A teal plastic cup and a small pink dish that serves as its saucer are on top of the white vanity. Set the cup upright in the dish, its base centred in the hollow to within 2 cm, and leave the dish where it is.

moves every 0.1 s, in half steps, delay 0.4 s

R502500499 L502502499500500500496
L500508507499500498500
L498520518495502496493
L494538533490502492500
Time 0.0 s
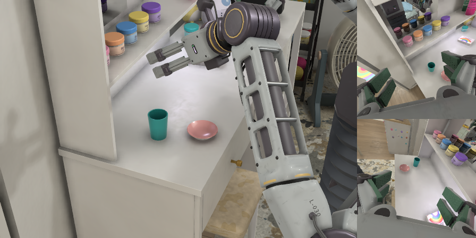C536 R550648589442557442430501571112e661679610 L496629478443556561572497570112e554660369

L489558551485504488489
L488572561482504488500
L488578561481504486497
L490580557481504486500
L491582554481506486496
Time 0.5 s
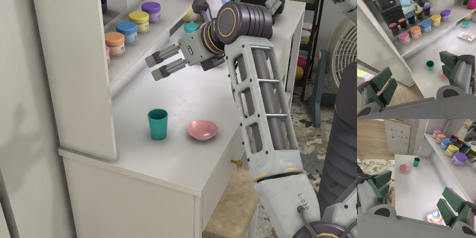C536 R550648589442557442430501571112e661679610 L495634484447561558572497569103e551660373

R503502498 L489580551483506485500
L489584551483504485500
L489586551481504486500
L489586548481504486500
L490582543484504487500e491512564
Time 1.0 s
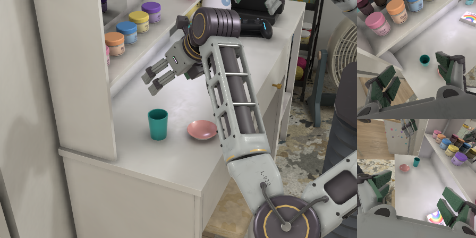C536 R549648590442557442430501571112e661679610 L491656500459577548575500566094e543664389

L489578537485504488500
L490562528487502492500
L494542516491502494500
L497520507
hold
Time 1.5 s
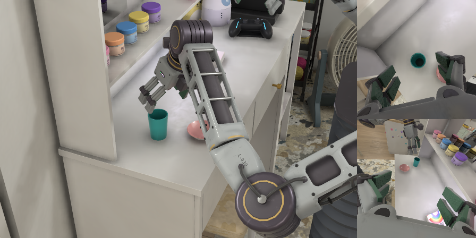C536 R550648590442557442430501571112e661679610 L487679513472589535578500563094e539666406

L501502497
hold
hold
hold
hold
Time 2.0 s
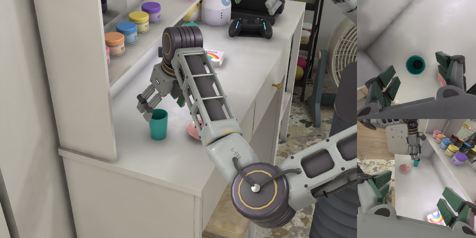C536 R550648590442557442430501571112e661679610 L486686517476592530579500562094e538667413

L501500494
hold
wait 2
L498512501
L495522503
L492536506
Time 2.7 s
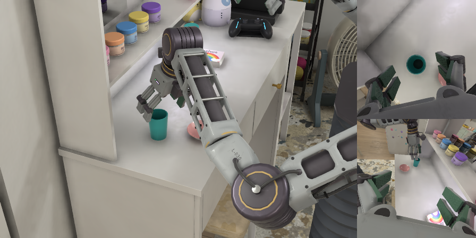C536 R550648590442557442430501571112e661679610 L486686517476592530579500562094e538667413

L488542508
L490544510
L493536507500500500485
L496524505
L498516504
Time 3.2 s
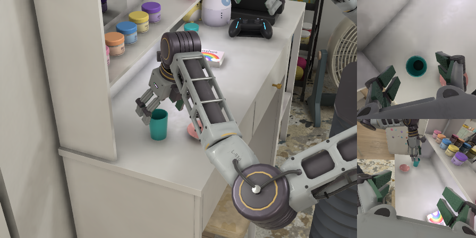C536 R550648590442557442430501571112e661679610 L485689518476592530579500562094e538668413

hold
hold
L501502497500500500460
L501502497500500500460
L501500497500500500466
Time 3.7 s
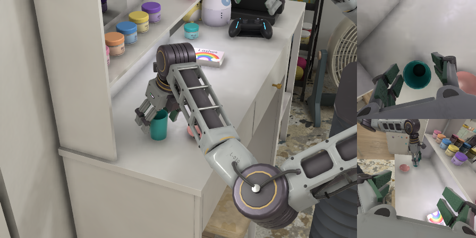C536 R550648590442557442430501571112e661679610 L482699520476592530579500562079e539670416

hold
hold
hold
hold
hold
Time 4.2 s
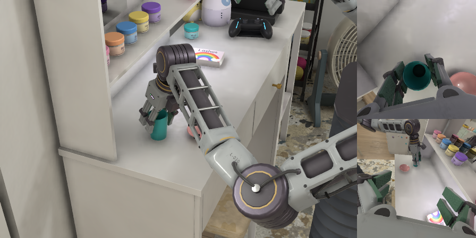C536 R550648590442557442430501571112e661679610 L482699520476592530579500562050e539670416

L503490498
L508478497
L518458498
L533446499502502499500
L555446499502504499500e498498501
L572458499500504500500
L583478502
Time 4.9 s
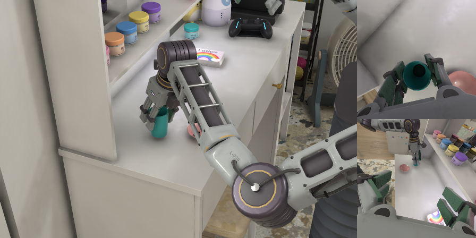C536 R550648590442557442430501571112e661679610 L483696520476592530579500562050e539669416

L586494502500504500500
L578510500
L559518498
L539522497501502497500
L522518500
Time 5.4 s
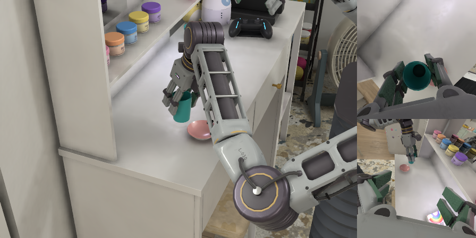C536 R550648590442557442430501571112e661679610 L500685521476592531580500560050e539669414

L509510499
hold
hold
L502510499
L502522499
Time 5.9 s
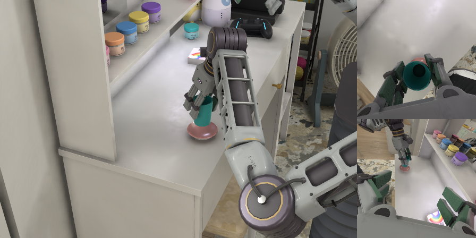C536 R550648590442557442430501571112e661679610 L512689521478592532581500558050e542673411

L504532499
L504536499
L502534499
L501530497
L502520499
L502512499
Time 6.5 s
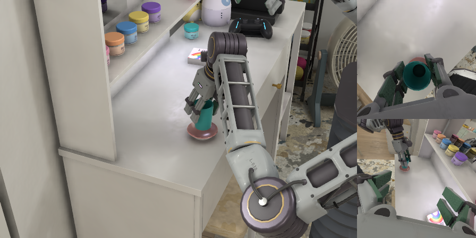C536 R550648590442557442430501571112e661679610 L512693522478592532581499558050e543674411

hold
hold
L501508497500500500525
hold
hold
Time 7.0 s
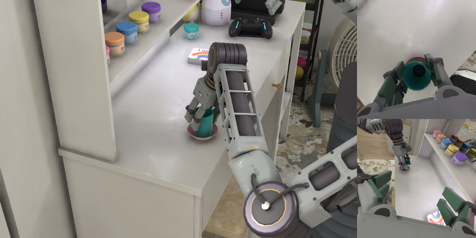C536 R550648589442557442430501571112e661679610 L512698522478592532581500558050e544676410

hold
L503498498500500500518
L505488494
L510474486
L516454474e496492491
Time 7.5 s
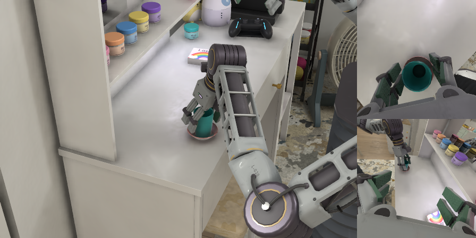C536 R549649590442557442430501571112e661679610 L512700522478592532581500558075e544676410

L525436466e495490486
L536430456501500502500
L541432450502500503500
L545446448
L546458450502500499500
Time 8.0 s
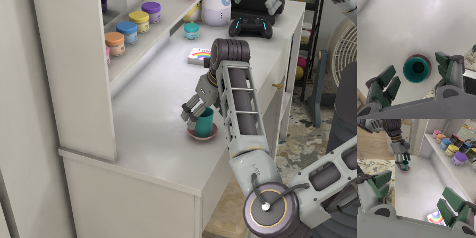C536 R550649590442557442430501571112e661679610 L514695520478592532581500558093e544675408

L536474461
L524488472500500500500
L512496485
hold
hold
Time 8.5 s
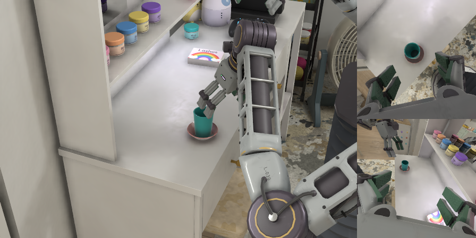C536 R550648590442557442430501571112e661679610 L524678508476591533581500558093e544672399

L502502499
hold
hold
hold
hold
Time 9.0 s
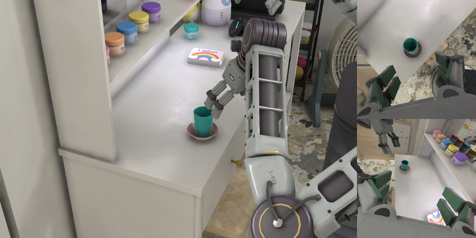C536 R550649590442557442430501571112e661679610 L528675504476591534581500558093e545671396

hold
hold
hold
hold
hold
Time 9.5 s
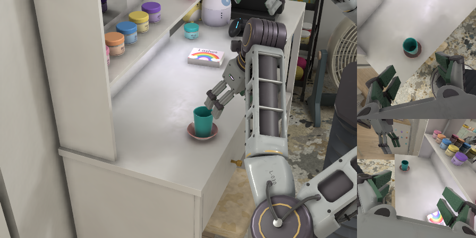C536 R550648589442557442430501571112e661679610 L528675504476591534581500558093e545671397

hold
